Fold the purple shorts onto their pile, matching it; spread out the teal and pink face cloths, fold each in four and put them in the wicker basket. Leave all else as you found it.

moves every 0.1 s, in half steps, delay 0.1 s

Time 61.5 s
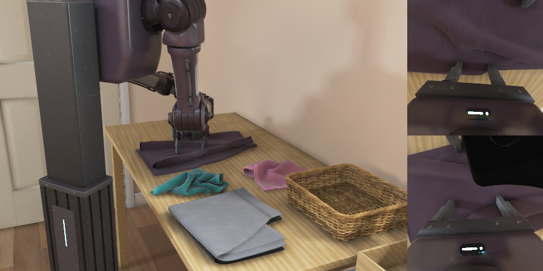C519 R489652647487594531593500538100e490584542 L479653677501600500407501463060e418561626

R519500453
R518500449
R517500450
R510500469
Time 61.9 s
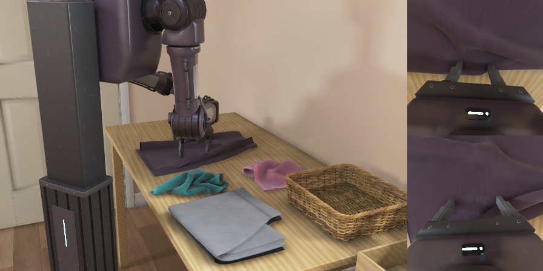C519 R493652637487594531593500538100e490586532 L479653677501600500407501463060e418561626

hold
hold
hold
hold
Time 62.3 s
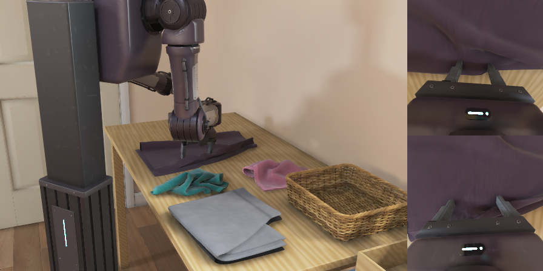C519 R494652633487594531593500538100e489586529 L479653677501600500407501463060e418561626

hold
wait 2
R506498484
R510500469497500499500
R514502464496500498500
